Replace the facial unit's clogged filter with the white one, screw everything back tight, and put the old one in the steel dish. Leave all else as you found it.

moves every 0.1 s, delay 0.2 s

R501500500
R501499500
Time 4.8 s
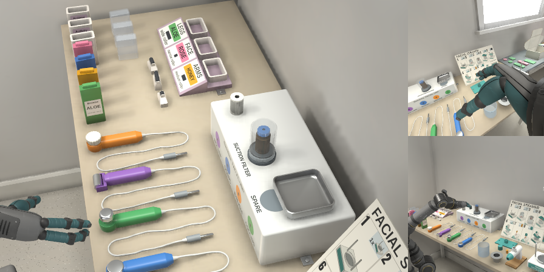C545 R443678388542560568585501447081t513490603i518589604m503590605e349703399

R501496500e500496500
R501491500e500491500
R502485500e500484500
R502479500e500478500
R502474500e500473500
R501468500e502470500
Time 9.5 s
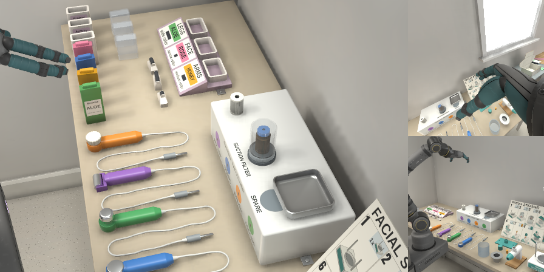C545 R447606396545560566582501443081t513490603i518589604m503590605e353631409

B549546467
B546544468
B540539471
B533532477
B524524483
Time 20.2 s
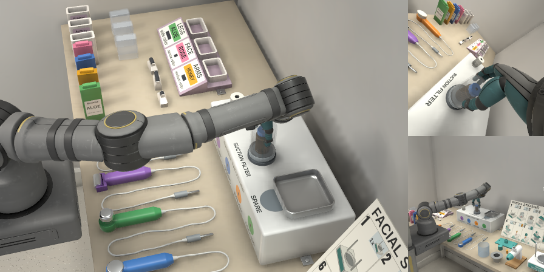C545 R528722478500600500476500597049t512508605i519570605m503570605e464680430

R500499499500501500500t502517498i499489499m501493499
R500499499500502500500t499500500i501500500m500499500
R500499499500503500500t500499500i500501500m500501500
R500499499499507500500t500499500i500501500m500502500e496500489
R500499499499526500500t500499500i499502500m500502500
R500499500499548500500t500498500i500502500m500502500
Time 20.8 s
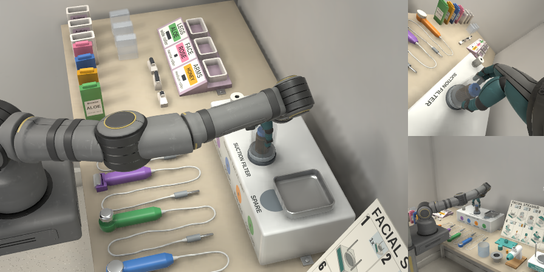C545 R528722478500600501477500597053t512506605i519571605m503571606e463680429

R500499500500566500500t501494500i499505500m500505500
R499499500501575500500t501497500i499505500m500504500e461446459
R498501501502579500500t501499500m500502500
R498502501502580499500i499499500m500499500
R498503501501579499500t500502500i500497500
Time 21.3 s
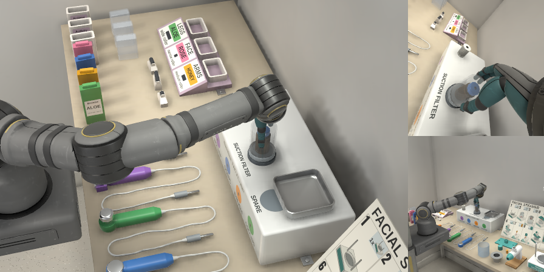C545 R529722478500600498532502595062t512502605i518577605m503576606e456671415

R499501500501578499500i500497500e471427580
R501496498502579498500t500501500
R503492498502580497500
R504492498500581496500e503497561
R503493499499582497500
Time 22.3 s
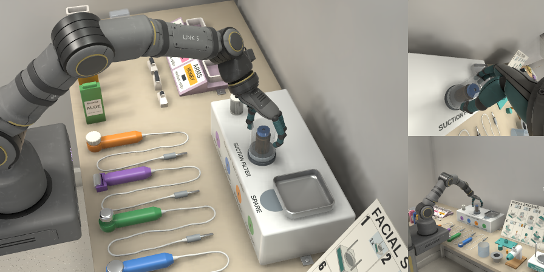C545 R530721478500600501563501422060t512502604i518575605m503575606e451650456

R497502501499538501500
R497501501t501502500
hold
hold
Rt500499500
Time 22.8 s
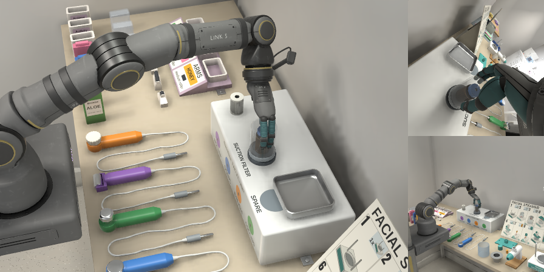C545 R529722478500600500505500400059t513504604i518575605m503575606e458665465

Rt500502500i500498500m500499500
Rt500506500i500495500m500495500
R500500499500499500500i500495500
R500499499500498500500t500501500i500495500m500495500
R500499499500497500500i500499500m500498500
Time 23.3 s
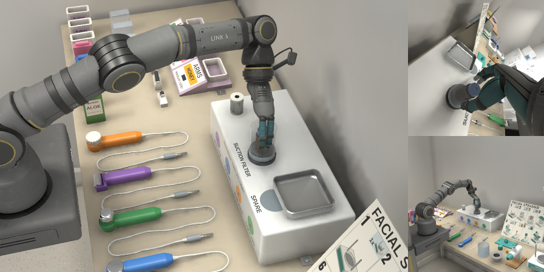C545 R529722478500600500504500400054t513506604i518572605m503573606e458666466

R500499499500496500500t500509500i500495500m500498499
R500500500500496500500t501521498i499489499m500495499
R500499500500481500500t501531495i499482498m500492498e493477486
R500499499500460500500m501491499
R500499499500439500500t501529494i500481497m501490498
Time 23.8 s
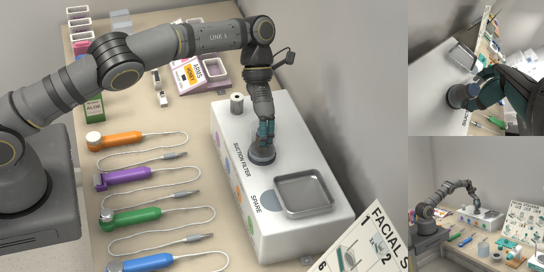C545 R529722478500600500508500400051t513508604i518571605m503571605e457664465

R499499499500427500500
R499499499500422500500e465449456
R498499499500420500500
R498499499500419500500
R498500499500419500500
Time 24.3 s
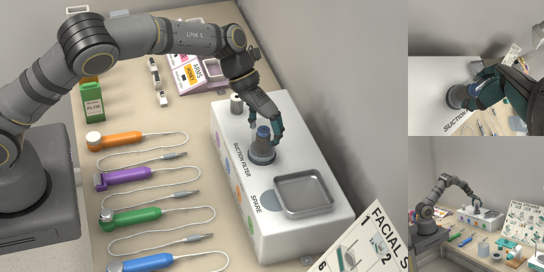C545 R529722479500600500581500442050t513507605i518569605m503570605e447644451

R498500500500420500500e495504435
R498500500501421500500
R499499500501422499500
R500498499502421499500
R501497498503420499500
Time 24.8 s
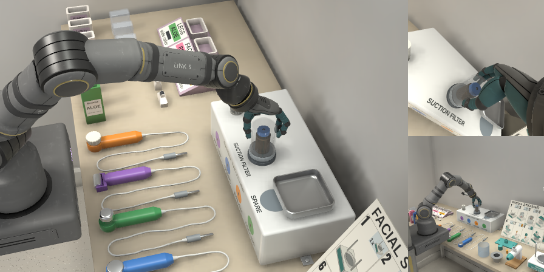C545 R528722479498600498595502530050t512510604i518571605m503572605e444642434

R501498497503419500500
R501498498503420500500
R501499498503422500500
R499499499503433501500
R498500499502454501500
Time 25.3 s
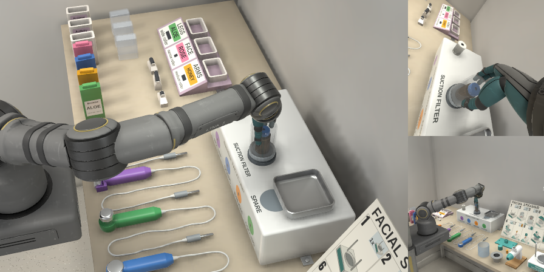C545 R529722478501600498516502599050t514509604i518571605m503571605e458674417

hold
R498499499501489501500
hold
hold
hold
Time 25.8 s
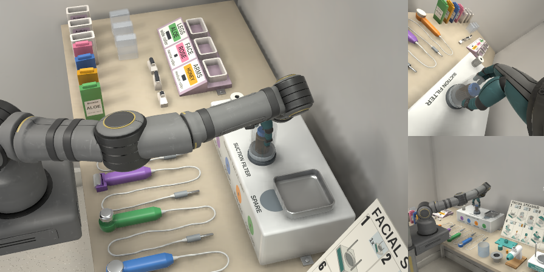C545 R529722478500600500476500597050t513509604i518571605m503571605e463679430

hold
R499499500500501500500t501516498i499489499m500494499
R499499500500502500500t500501500i500499500m500499500
R499499500500503500500t500499500i500501500m500501500
R500499499500507500500t500499500i500502500m500502500
R501499499500526500500t501499500i500502500m500502500e488493467
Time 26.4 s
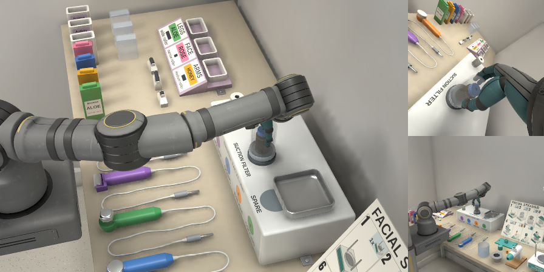C545 R528722478500600500477500597052t512507604i518571605m503572605e463679430

R501499500500547500500t501498500i500503500m500503500
R500499500500566500500t501495500i500505500m500505500
R499499500501575499500t500497500m500503500
R498500501501579499500i500501500m500501500e460427489
R497502501502580499500t500501500i500498500m500498500
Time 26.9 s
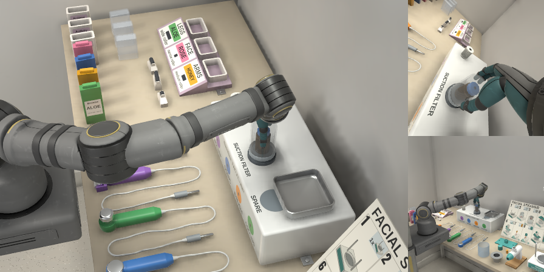C545 R529721478500600498532502595062t513503604i518577605m503577605e456671415

R498503501502579500500
R499501500502578499500
R501497499502578498500e479451583
R503493498501580497500
R504492497500581496500i499499500
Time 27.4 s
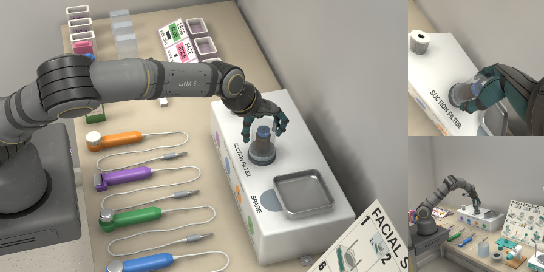C545 R528724479497600498597503524060t513503604i518575605m503576605e444643433

R504493498499582497500
R503495499499582497500
R501498501499582499500e532543545
R499500501499580500500
R498501501499577501500
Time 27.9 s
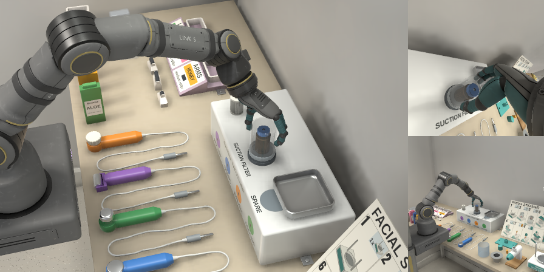C545 R530721478500600501570501429060t512503604i517575605m503575605e448646453

R497502501499560501500t501502500
R497501501499538501500
hold
hold
R499500500
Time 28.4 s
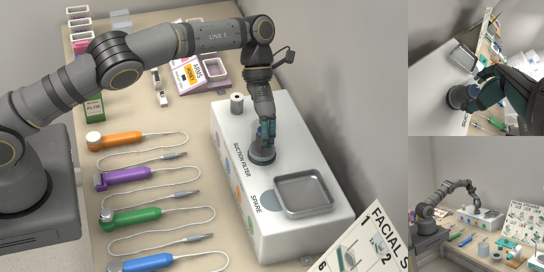C545 R529721478500600501506501400058t513504604i517575605m503575605e457665465

hold
Rt500502500i500498500m500499500
Rt500506500i500494500m500495500
R500500499500499500500
R500500499500498500500t500502500i500494500m500495500
R500500499500497500500t500500501i500499500m500498500
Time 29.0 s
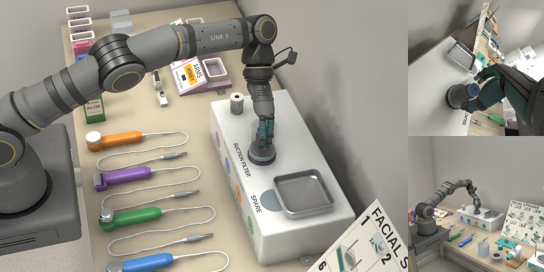C545 R529721478500600500504500400054t513506604i517572605m503573605e458665465

R500500499500496500500t500509500i500495500
R500499500500495500500t501521498i500488499m501495499
R500499500500481500500t502531494i500482498m501492498
R501499499500460500500i500481498m501491498e483458476
R500499499500440500500t501529494i500480497m500490498
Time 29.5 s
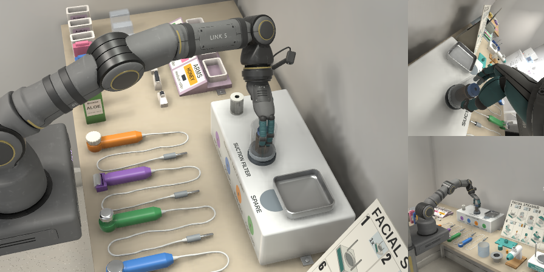C545 R529722478500600500507500400051t513507605i517571605m503571605e457664465

R500498499500427500500t502529494
R499498499500421500500
R499498500500419500500e467459455
R498498500500419500500
R498499500500419500500
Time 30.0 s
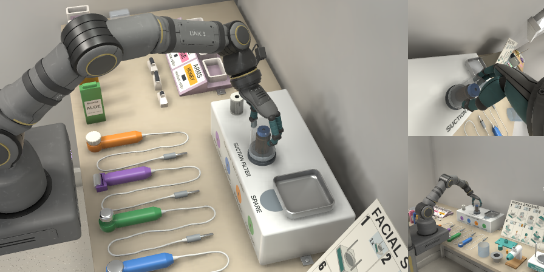C545 R529721478500600500575500434050t512508605i518570605m503569605e446644451

R498499500500420500500e495503435
R498499500501421499500
R499498500501422499500
R500497499502421499500
R500496498503420499500t505527494i499479497
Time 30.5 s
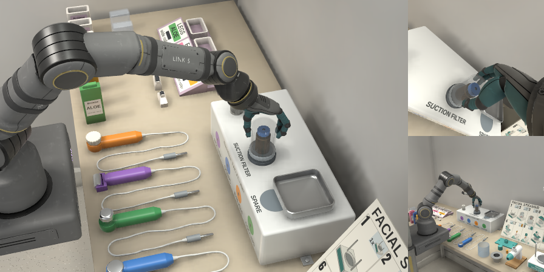C545 R528722479498600498598502520049t512509604i518572605m503571605e443642434

R501496498503419500500
R500496498503420500500
R500497498503422500500
R498497498503433501500
R498500499502454501500
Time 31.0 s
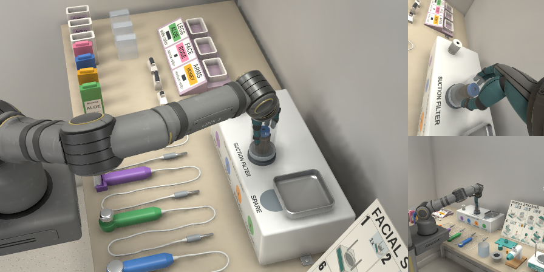C545 R529721478501600498526502597049t514509605i517571605m503570605e458673418

hold
hold
Rt500529494
hold
hold
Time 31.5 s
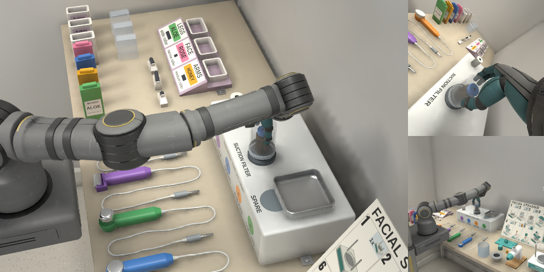C545 R529720478501600500477500597049t514509605i517571605m503570605e463679429

R499494499500506500500
R499487499500512500500e495494483
R500477499500523500500
R500468500500531500500
R500459500500538500500
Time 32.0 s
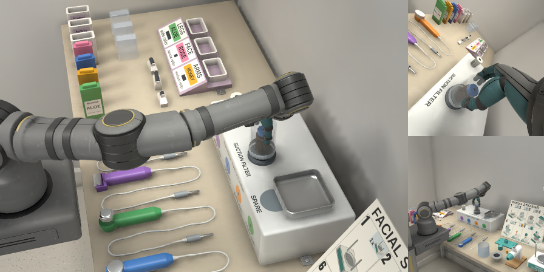C545 R528719478500600500482500598049t513509604i517571605m503570605e462677426

R499454501501542500500
R500452503501545500500
R502455507501545500500
R508466522501543500500
R514480538501540500500
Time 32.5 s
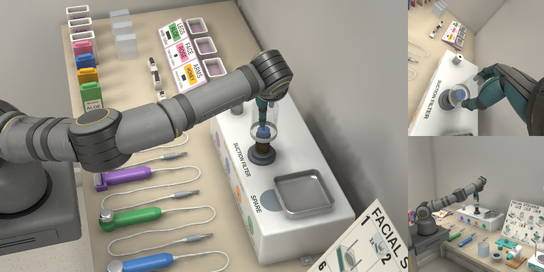C545 R529705478500600499526500597049t513509604i517571605m503570605e455666418

R519492552501537500500e503476544
R521501558501534500500e509486551
R518516550500528500500
R513533539500521499500
R508549523500513499500
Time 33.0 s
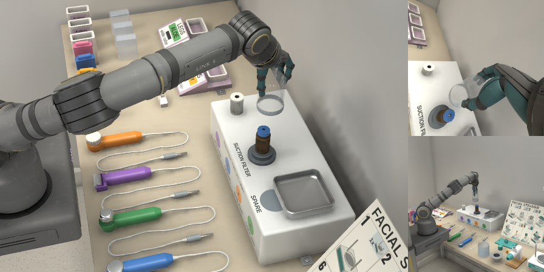C545 R534698493500600500573500568049t513509604i518571605m503570605e453653431

R504558512
R502557504
R500551501
R500538500
R500526500
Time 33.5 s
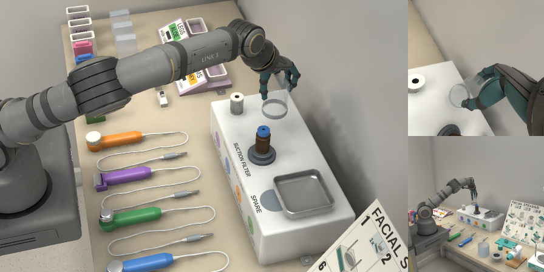C545 R537714501500600500582500557049t513509604i518571605m503570605e456656436

R500515500
hold
hold
hold
hold
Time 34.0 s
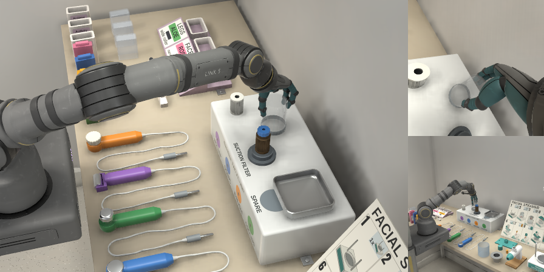C545 R537724501500600500582500557049t513509604i518571605m503570605e457658437

R500499499500501500500t500522496i500485498m501493499
R500499499500502500500t500507500i500495500m500498500e500501499
R500499499500503500500t500499500i500501500m500501500
R500499500500503500500t501499500
R500499500500504500500t501499500i500502500m500502500
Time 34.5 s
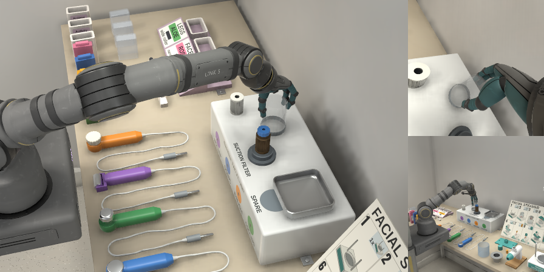C545 R537724501500600500583500556052t512507605i518571605m503571605e457658437

R500497500t500499500i500502500m500502500
R500488499t500494500i500506500m500506500
R500475499500502500500t500491500i500509500m500509500
R499461497500505500500t500493500i500506500m500506500
R498453494500509500500t500497500i500502500
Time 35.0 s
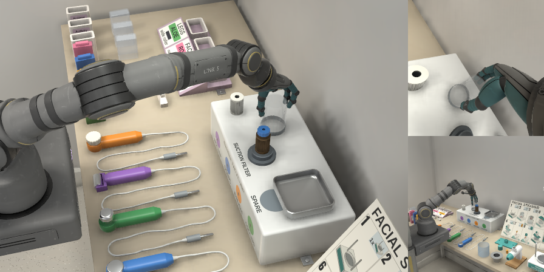C545 R537723501500600500585500553060t513503605i518576605m503575605e457658437

R496460487500520500500m501500500
R494473481500531500500t500501500
R492487476500539500500e477470515
R491494474500544500500e479475518
R491498473500545500500
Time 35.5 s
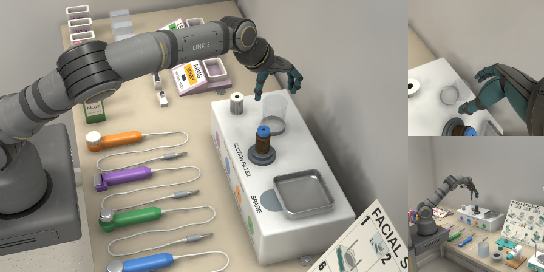C545 R536710498500600500594500534069t513498605i518580605m504580605e451650439

R491500473500546500500
R491501472500546500500
R490501473500546500500
R491501473500546500500
R491501474500544500500
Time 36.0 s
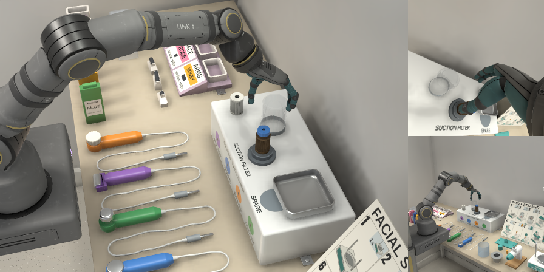C545 R532709488500600500597500477069t513499605i518580605m504580605e445642446

R492501478499538500500
R494501482499530500500
R496500489499519500500
hold
hold
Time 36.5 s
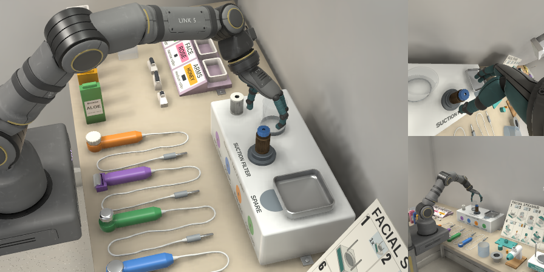C545 R529710479500600500573500431069t513499605i518580605m504580605e446643452

hold
R500500499
hold
R500500499500501500500t500502500i500496500m500497500
R500502499500506500500t500508500i500491500m500492500
R500505499500512500500t500512500i500487500m500488500e509509504
R500509500500521500500t500511500i500488500m500488500e515517509
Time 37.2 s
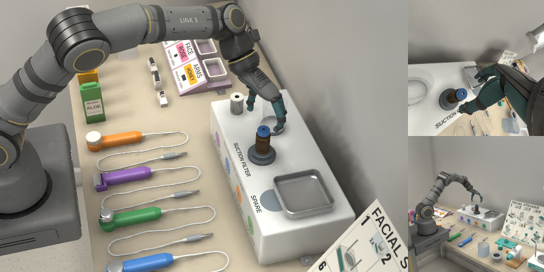C545 R529710478500600500570500428066t513500605i518578605m504578605e446643452

R500513500500529500500t500510500i500494500m500495500
R501515500500535500500t500503500i500496500m500495500
R501517500500538500500t500503500
R500517500500538500500i500498500m500498500
R500517499500537500500t500511498i500492499m500496499
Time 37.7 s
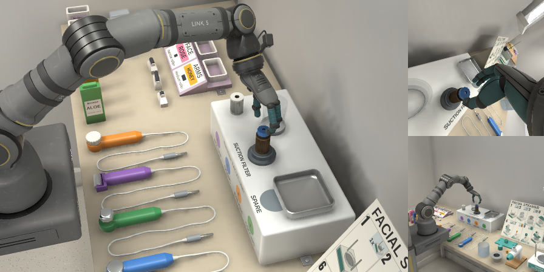C545 R529714478500600500545500411041t513513605i518565605m504566605e451649456

R499514499500531500500t500502500i500498500m500499500
R499511499500525500500i500501500
R499507499499516500500t500496501
Rm500501500
hold
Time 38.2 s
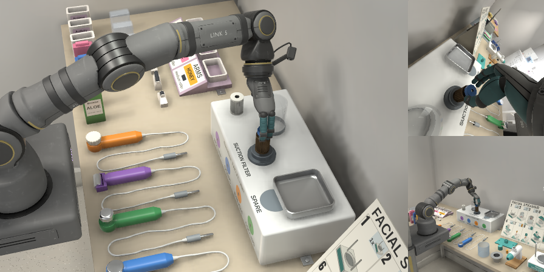C545 R529719478500600500504500400034t513516604i518562605m504563605e457664464

R500500500500501500500
hold
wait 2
Rt500504499i500498500m500497500
Rt500506499i500496500m500495500
Rt500506500i500496500
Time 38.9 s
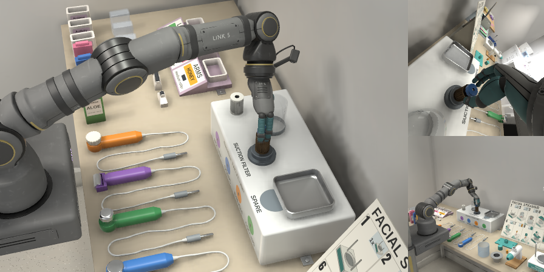C545 R529720478500600500499500400037t513515605i518564605m504564605e458667466

Ri500496500m500495500
Rt500503500i500496500m500495500
Rt500504500i500496500m500495500
Rt500505500i500496500m500495500
Rt499500500i500501500m499500500
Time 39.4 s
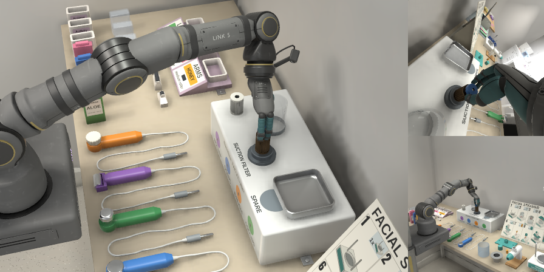C545 R529720478500600500499500400023t513521605i518558605m504556605e458667466

Rt500509498i500495499m500497499
R500500499t501519493i499488496m500494497
Rt503526489i499483494m500491496
R500499499500498500500
R500499499500496500500t502525490i499484495m501491497
R500499498500490500500m501491497
R500499498500484500500
R500499499500473500500t501518494i500489497m501493498
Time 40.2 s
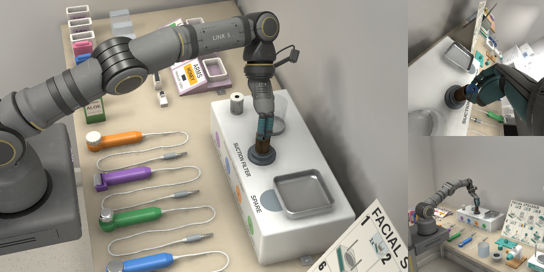C545 R529720479500600500500500400018t513524604i518556605m503555605e458667466

R500499499500464500500t501519494i500488497
R500499499501453500500t501522492i500487496m501492497e479455470
R500499499501444500500t500520493i500488496m500493497
R500499499501439500500t501522492i499487496m500492497
R500499500500436500500t501525491i499486495m500492497
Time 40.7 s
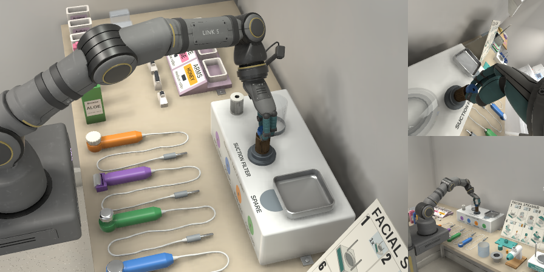C545 R529720478500600500533500406019t514523604i518555605m504554605e454655460

R499499499500435500500t501526490i499486495m501491497e474469462
R499499499500438500500
R499499499500453499500
R500499499500471499500
hold
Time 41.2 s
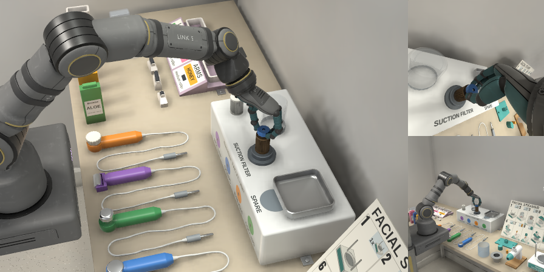C545 R529720478500600500591500458018t514524604i518555605m504554605e445642446

hold
hold
R500499499t500522492i499487496m500492497
Rt499514496i500492498m500495498
R500499499500501501500t500505499i500497499m500498499
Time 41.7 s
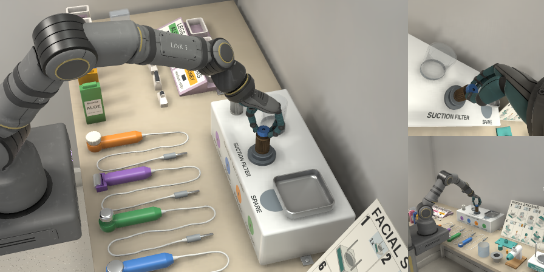C545 R529720479501600500598499482018t514524604i518555605m504554605e442640442

R500499499500502501500t500499500i500501500m500501500
R500500500500503501500t500499500
R499500500500503500500t500499500i500501500m500502500
R495500501500501500500t500498500i500502500m500502500
R491499503500498500500t500494500i500505500m501507500
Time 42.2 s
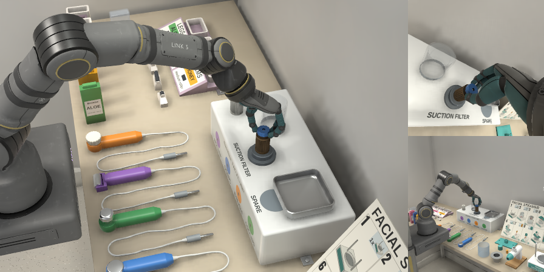C545 R529720478500600500598500480022t514522605i518557605m503556606e443640442

R490499511t499489500i499512500m500513500
R490499518i499512499m500513499
R489499522t499494500i499510499m500510498
R486499519i500502500
R481500512i500497500m500500499
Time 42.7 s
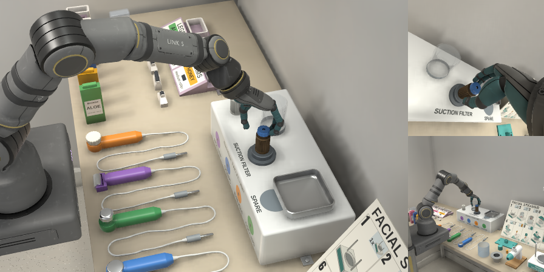C545 R526720482500600500598500481048t513512605i517571605m503573605e441639444

R478500502m500497500
R479500491m500493500
R481500481500500500500m499489500
R488500472m498488500
R495500466m496488500
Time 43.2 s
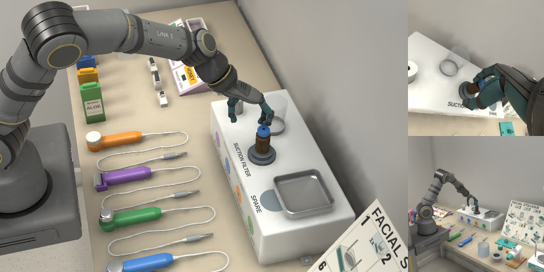C545 R519719486500600500599500483049t513511605i517568605m507577605e438636445

R506501467m497495500
R514501476m497499501
R520501486i500503501m499502501e512508491
R523501496i500505501m500504501
R523501507i501507501
